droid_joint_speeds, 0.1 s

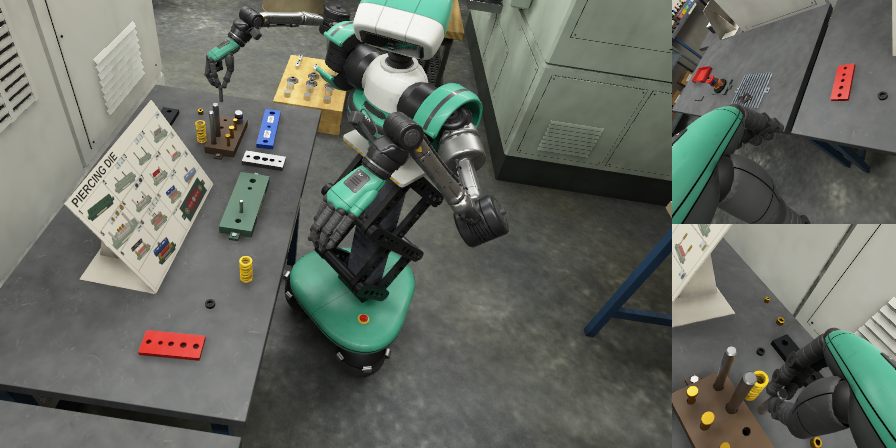R joints 106 130 -89 132 -90 58 -160, 328 -452 1050, 13 19 -97, 97 -23 8, 1, tips 15 38 124, 24 52 125, 6 57 125, -10 42 57, -22 41 51. L joints 70 59 -23 105 65 -104 25, 499 338 1190, 0 0 -100, -100 0 0, 96, tips 15 12 123, 21 -106 124, 4 -106 125, -13 -107 122, -28 -104 102. Torso joints 274. Base. Camera 964 806 1849, -50 -51 -70, -78 61 11

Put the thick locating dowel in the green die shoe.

[-0.03, -0.38, 0.18, 0.20, 0.17, 0.14, 0.18, 1.00, 0.000, 0.000, 0.000, 0.000, 0.000, 0.000, 0.000, 0.000, 0.000, 0.000, 0.000, 0.000, 0.000, 0.000, 0.000, 0.00, 0.01, 0.01, 0.02, 0.01, -0.01, 0.01, 0.00, 0.000, 0.000, 0.000, 0.000, 0.000, 0.000, 0.000, 0.000, 0.000, 0.000, 0.000, 0.000, 0.000, 0.000, 0.000, -0.001, 0.000, 0.000, 0.00]
